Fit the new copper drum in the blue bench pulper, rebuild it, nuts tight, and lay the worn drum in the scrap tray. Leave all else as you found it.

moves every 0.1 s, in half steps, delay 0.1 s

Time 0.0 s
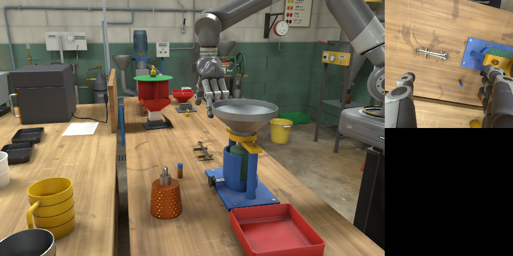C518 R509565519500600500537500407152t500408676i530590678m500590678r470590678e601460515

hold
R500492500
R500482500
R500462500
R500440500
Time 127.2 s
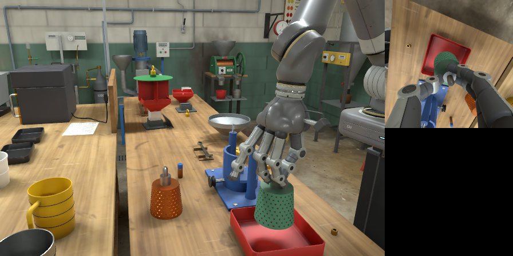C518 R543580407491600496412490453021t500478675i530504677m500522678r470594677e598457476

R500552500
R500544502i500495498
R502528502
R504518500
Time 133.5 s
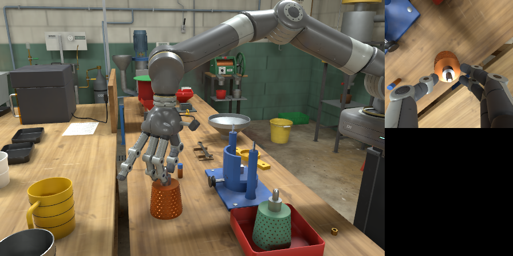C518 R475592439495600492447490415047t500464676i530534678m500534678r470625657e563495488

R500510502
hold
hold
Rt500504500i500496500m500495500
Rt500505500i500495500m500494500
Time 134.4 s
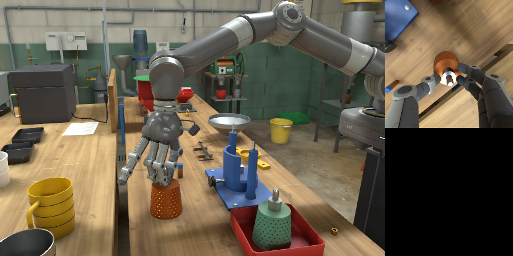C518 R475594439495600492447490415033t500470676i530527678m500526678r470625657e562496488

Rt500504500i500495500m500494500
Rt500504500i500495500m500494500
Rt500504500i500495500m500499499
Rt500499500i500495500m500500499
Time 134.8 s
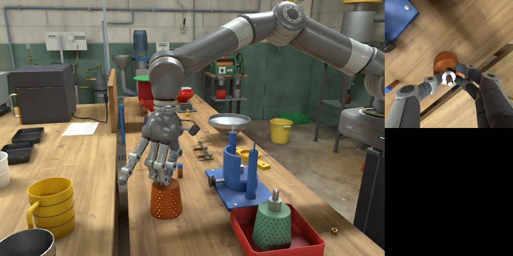C518 R475594439495600492447490415024t500474676i530521678m500521679r470625657e562496488

Rt500499500i500495500
Ri500495500
Ri500495500
Ri500495500
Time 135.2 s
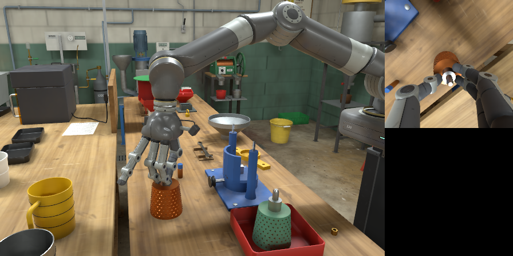C518 R475594439495600492447490415026t500473676i530515678m500522678r470625657e562496488

Ri500495500
Ri500495500
Ri500495500
Rt500507498i500495498m500494499r500497503
Rt500513496i500491496m500490497r500493506
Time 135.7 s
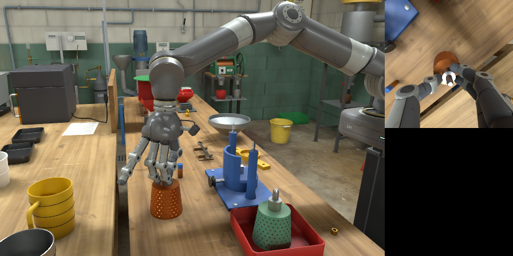C518 R475594439495600492447490415026t500473676i530509679m500522678r470625657e562496488

Ri500493496r500493506
Rt500513495i500493496m500490496r500492506
Rt500513495i500493496m500488496r500492506
Rt500515494i500492496m500487495r500492506
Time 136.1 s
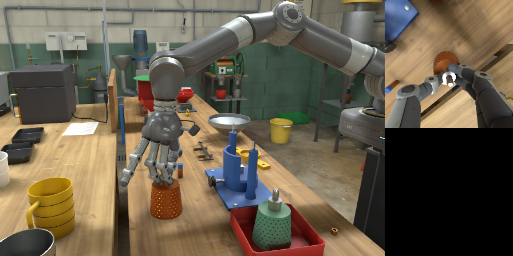C518 R475595439495600492447490416022t500476675i530507677m500521678r470618663e562496488

Rt500516494i500491496m500485495r500492505
Rt500511496i500495498m500489496r500492505
Rt500513495i500494497m500488496r500492505
R500492500t500515494i500492496m500486495r500492505
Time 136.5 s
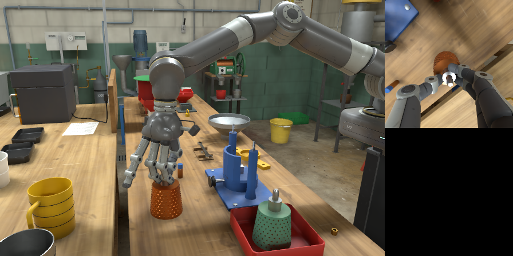C518 R475595439495600492447490415021t500476675i530506677m500521678r470607670e563496488

R500484500t500517493i500491495m500484494r500493504
R500472500t500515494i500492496m500486495r500496502
R500456500t500517493i500491496m500484494
R502434500i500492496r500498500
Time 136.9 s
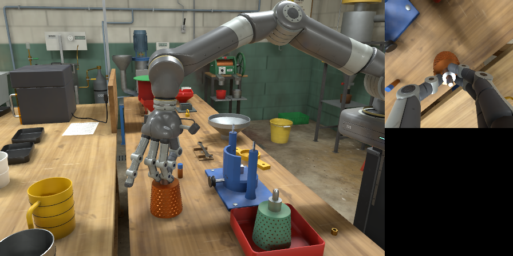C518 R475591439495600492447490415021t500476675i530506676m500521678r470599675e563494488

R504420502t500518493i500491497m500483494
R513414507r500497501
R526420515500498500500
R545432527500494500500e538444534
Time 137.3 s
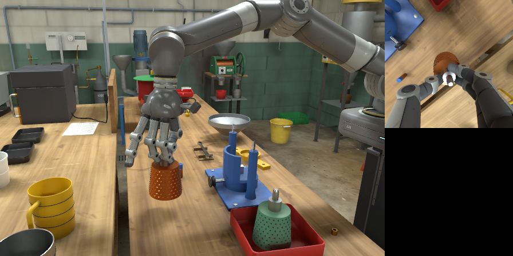C518 R476578439494600492448490415021t500477675i530506677m500521678r470597675e567488487

R564446537500490498500e547438547
R578458546500490498500
R584462549500490498500
R586464549500488498500
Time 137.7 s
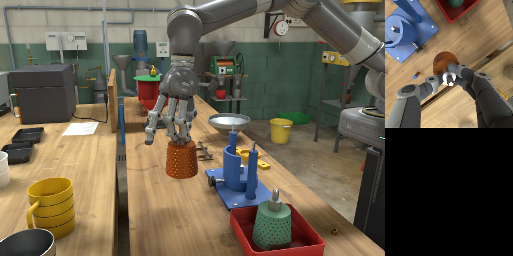C518 R491566448495599491454490412021t500477675i530506677m500521678r470595676e582470499

R586464551500488498500
R586464551500490498500
R586464551500490498500e583448525
R586464551500488498500
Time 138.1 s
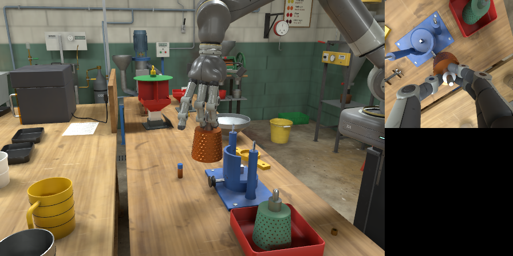C518 R510559459495599491461490408021t500477675i530506677m500521678r470595676e601457506

R584466549502488498500
R575472544502490498500m500482493r500499500
R562482535500492496500
R543500525500494496500
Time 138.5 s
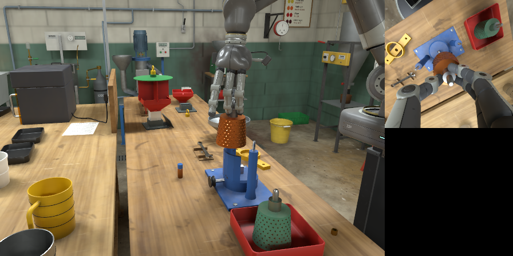C518 R527553469495600491469490405021t500477675i530506677m500521678r470594676e619448504

R526516517
R513520509500498498500
R506516503
R502506502
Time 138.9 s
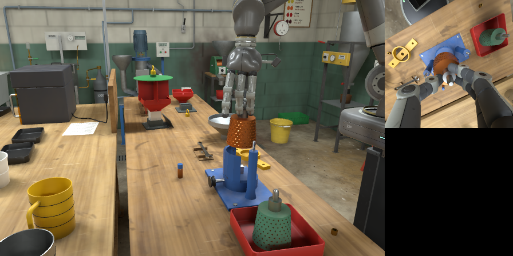C518 R532557473497600491471490405021t500477675i530506677m500521678r470594676e621447504

R500500500
hold
hold
Ri500492496m500481492
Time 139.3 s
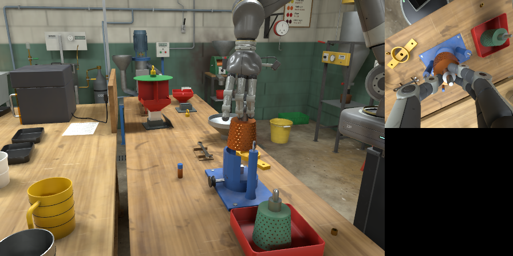C518 R532558473497600491471490405021t500477675i530506677m500521678r470594676e620448504

hold
hold
R504504498
R506518497
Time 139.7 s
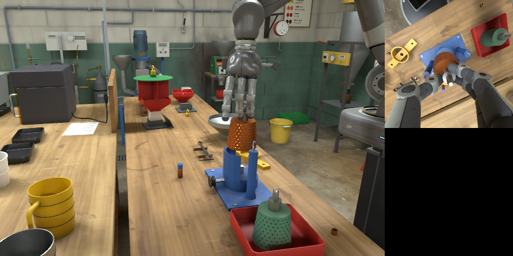C518 R532558473497600491471491405021t500477675i530506677m500521678r470594676e620448504

R504540498
R500554500
R500550500e470516521
R502538500
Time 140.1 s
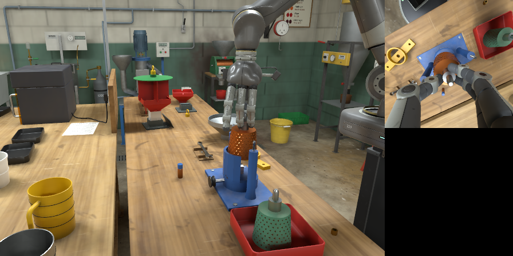C518 R533569472498600491471491405021t500477675i530506677m500521678r470594676e614451508

R502526500i500493497
R502518500
R500514500
R500512502
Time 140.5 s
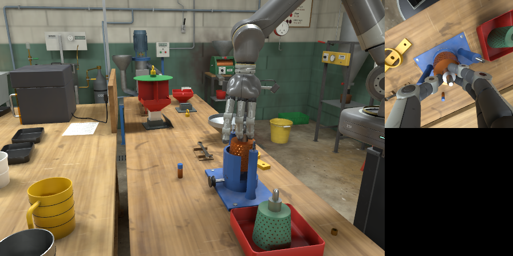C518 R533576472497600491471491405021t500477675i530506677m500521678r470594676e611452510

R502506502
hold
hold
R502506502500514500500
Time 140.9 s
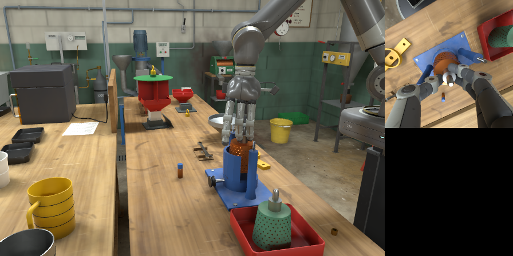C518 R533576472497600491471490405021t500477675i530506677m500521678r470594676e611452510

R502506502500530500500
R502504502500536500500
R502502500500536500500
R502494502500536500500
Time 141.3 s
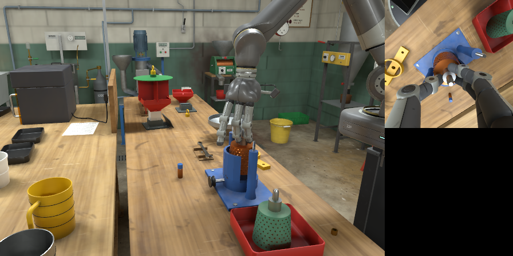C518 R533578473495600492448490415021t500477675i530506677m500521678r470594676e612451507

R502492502500534500500
R500494502500520500500
Rt500518493i500495498m500481492
hold
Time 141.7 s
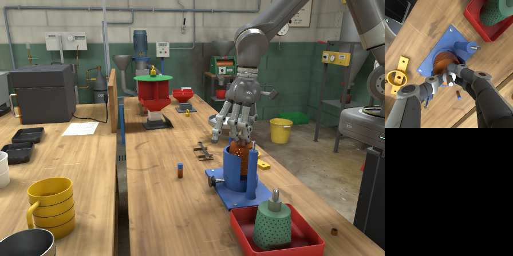C518 R533578473494600493435490424021t500477675i530505677m500521678r470594676e613450505

hold
R502504500
R502514500
R502520500
R500522498
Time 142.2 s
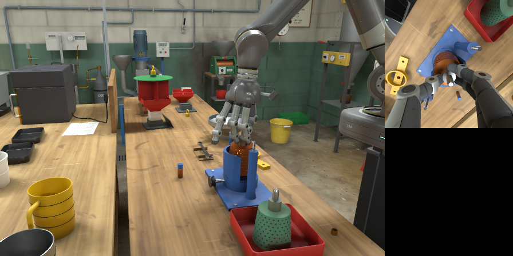C518 R533579473494600493436490424020t500477675i530505677m500521678r470594676e611451505

R502516498
hold
hold
hold
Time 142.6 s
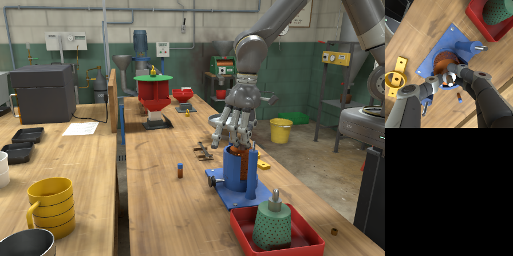C518 R533582473494600493436490424020t500477675i530505677m500521677r470594676e610452506

R502504496500502500500t500514495i500497499m500485494
Rt500505499i500499500m500495499
Rt500499500i500501500m500501500
Rt500498500i500502500m500502500
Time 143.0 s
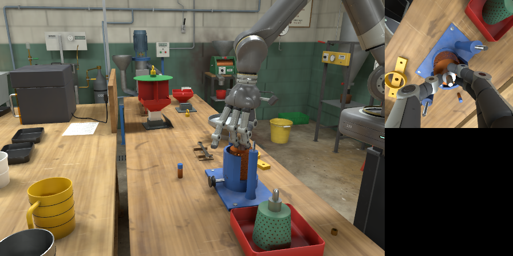C518 R533582473494600493435490425023t500475675i530505677m500521678r470594676e610452506

Rt500497500i500504500m500503500
Rt500497500i500506501m500504500
Rt500488500i500523501m500512500r500514493
Rt500485500i500524501m500510500r500520489
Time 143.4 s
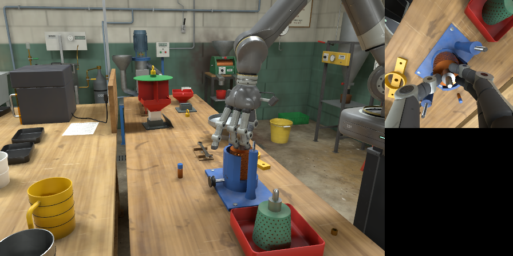C518 R533583473494600493435490425033t500470676i530513677m500527678r470597675e609452505

Rt500484499i500520500m500506500
Rt500487499i500510500r500515490
Rt500498500r500512491
R500490500t500506500r500509493
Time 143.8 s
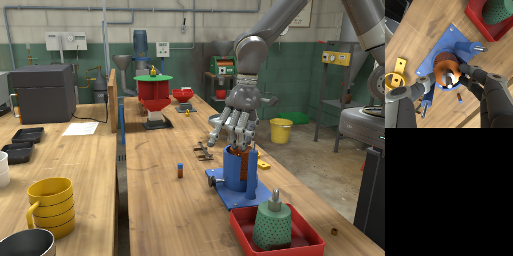C518 R533583473494600493435490425054t500456675i530532678m500533678r470617663e609452505

R500480500t500509501r500505495
R500462500
R500446500
R500438500r500502499
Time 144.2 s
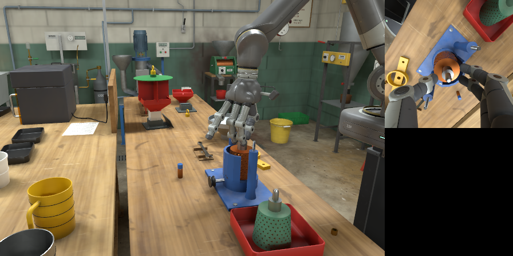C518 R533576473493600493435490425047t500463676i530533678m500533678r470623657e612450504

R502442500r500501500
R500458500
R500474500r500499501
R500488500
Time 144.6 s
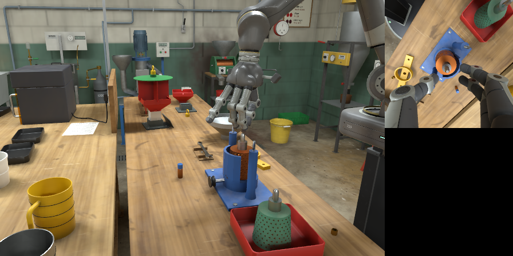C518 R533565473493600493435490425046t500464676i530533678m500533678r470625657e620447501

hold
hold
Rm500501500
Rt500492503i500509503m500509503r500495504
Rt500473506i500521504m500521504r500485512
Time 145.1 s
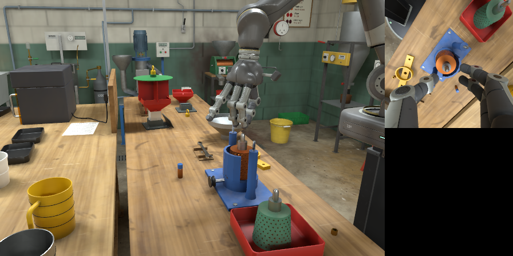C518 R533565473494600493435490425046t500464676i530533678m500534678r470625657e620447500

Rt500455503i500542503m500542503r500474517
Rt500452498i500543499m500543499r500473516
Rt500465494r500480510
Rt500483495i500518496m500518496
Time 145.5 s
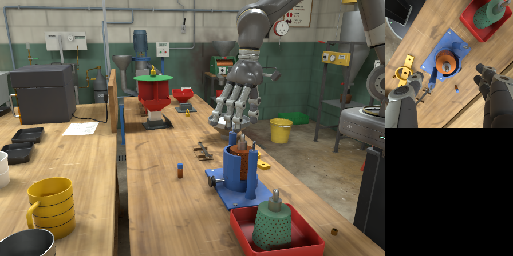C518 R533565473494600493435490425136t500419681i530578681m500578682r470597675e620447501

Rt500493496i500510497m500509497
Rt500497498
R500500502t500502499i500497499m500498499r500495500
R503500512500502500500t500511500i500488500m500489500r500487501
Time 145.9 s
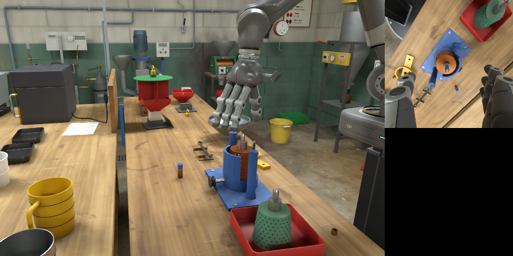C518 R533565473494600493435490425152t500409676i530590678m500590678r470591678e620447501

R507500523500504500500t500511500i500488500m500488500r500488500
R515500545502508498500t500510500i500489500m500489500r500489500
R521502564502514498500t500507499i500489499m500490499r500490499
R527502582502516498500t500506500i500489500m500489500r500489500e529494505
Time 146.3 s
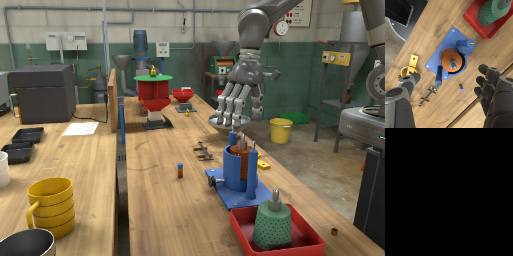C518 R536565482494600494430492429128t500422677i530573678m500573678r470574678e624445500

R532504591504518496500t500506500i500490500m500489500r500489500
R533504597504520496500t500507499i500495500m500495500r500495500
R533504597504518496500t500508499i500496500m500496500r500496500
R533504597506518495500t500504500i500499500m500500499r500500499
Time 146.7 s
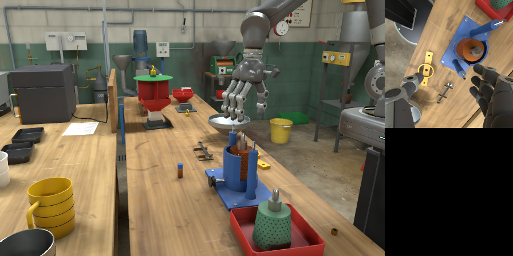C518 R543566503496600497421495439111t500430676i530564678m500564678r470564678e630444501

R533508595504520496500i500496500m500496500r500496500
R530522589504518496500t500501500i500499500m500499500r500499500
R527540578504514496500t500504500i500498500m500498500r500497500
R518564556504510496500t500511500i500496500m500495500r500495500
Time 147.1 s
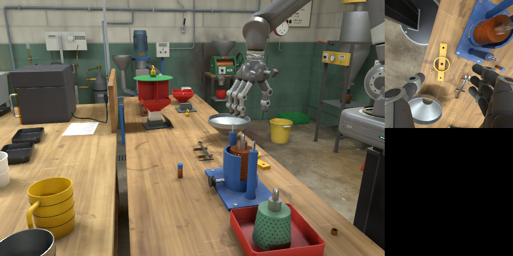C518 R550571523499600499413498450106t500432676i530562678m500562678r470562678e630445505

R512584537502508498500t500503500i500501500m500501500r500501500
R504596518m500502500r500502500e456528557
R500598504e452534556
R500592498e451534544
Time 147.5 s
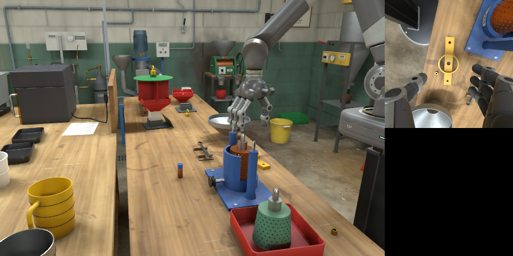C518 R552591528500600499411500453103t500436676i530562678m500562678r470562678e620451518

R500578496e453530531
R500554496e466522520
R500532498e481514510
R500514498e492506503
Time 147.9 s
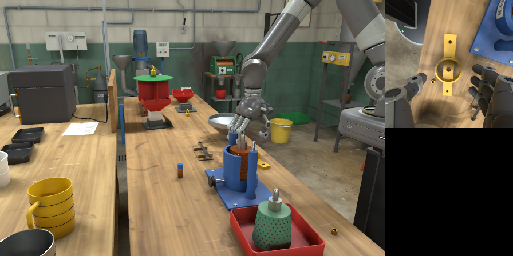C518 R552604528500600499412500453103t500436676i530562678m500562678r470562678e613457523

Re498500500
hold
hold
hold
R500510500
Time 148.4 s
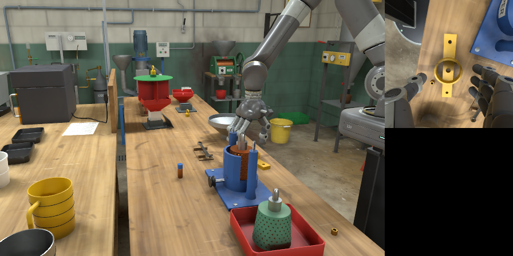C518 R552604528500600500412500453103t500436676i530562678m500562678r470562678e612457523

R500524502
R500538502
R498542500
R500536498
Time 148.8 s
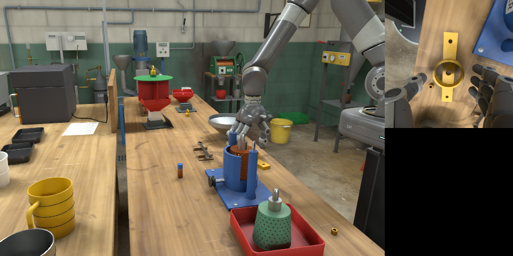C518 R552610528500600499412500453103t500436676i530562678m500562678r470562678e609459525

R500526498
R502514500
hold
R500500500
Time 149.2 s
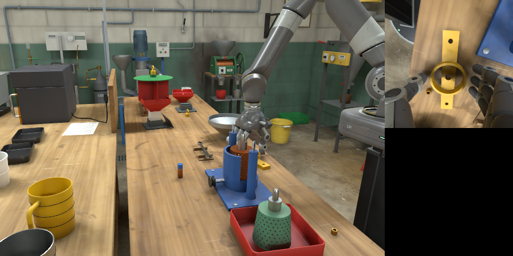C518 R552615528500600500412500453103t500436676i530562678m500562678r470562678e605462527

Rt500505500i500496500m500495500r500495500
Ri500495500
Ri500495500m500495500r500494500
Ri500495500m500495500r500495500
Rt500502500i500495500m500495500r500495500
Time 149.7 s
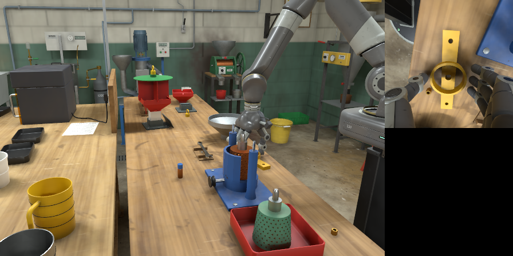C518 R552615528500600500412500453094t500440676i530558678m500557678r470557678e605462527

Ri500495500m500495500r500495500
Rt500503499i500495500m500495500r500495500
Rt500504499i500495500m500495500r500495500
Rt500504500i500495500m500495500r500495500
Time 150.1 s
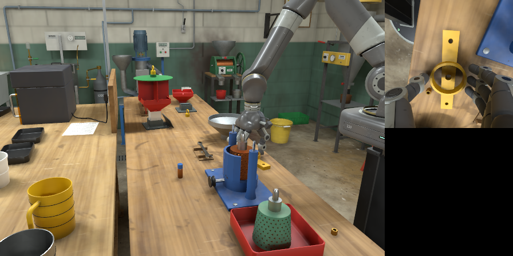C518 R552615528500600500412500453086t500442676i530552678m500552678r470551678e605462526

Rt500505500i500495500m500495500r500495500
Rt500505500i500495500m500500501r500495500
Rt500501500i500495500r500495500
Ri500495500r500495500
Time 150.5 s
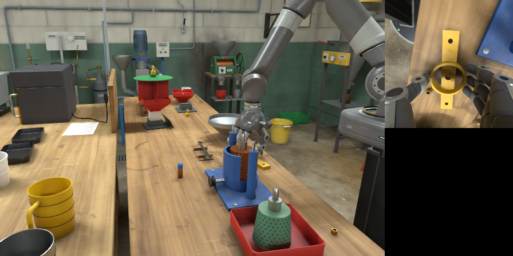C518 R552615528500600500412500453082t500445676i530546678m500551678r470545678e605462527

Rt500499500i500495500m500500499r500495500
Ri500495500r500495500
Ri500495500r500495500
Ri500495500r500495500
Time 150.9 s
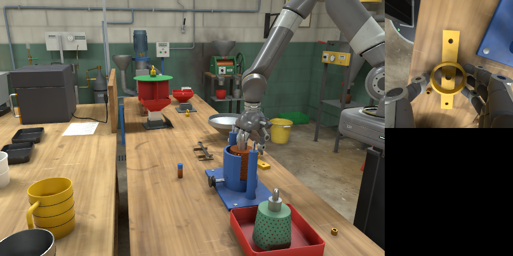C518 R552615528500600500412500453083t500445676i530541678m500551678r470540678e605462527

Ri500500499r500500501
Rt500507500i500498500m500497500r500499500
Rt500513499i500495499m500494500r500496499
Rt500517499i500492499m500492500r500492498
Rm500492500
Rt500516498i500490498m500491499r500491498
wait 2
R500488500i500491499
R500474500
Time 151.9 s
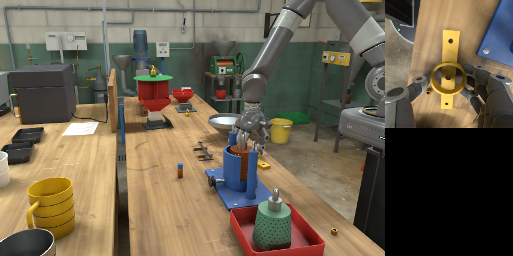C518 R552615528500600500412500453079t500447676i530539678m500549678r470538678e605462526

R500448500
R500420500
R500402500
R500394498
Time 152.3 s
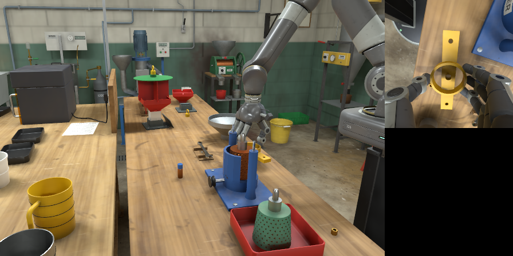C518 R552602528499600500412499453079t500447676i530539678m500549678r470538678e615455521

R499394492500502500500
R494394485
R488404463500504498500
R481416442500508498500
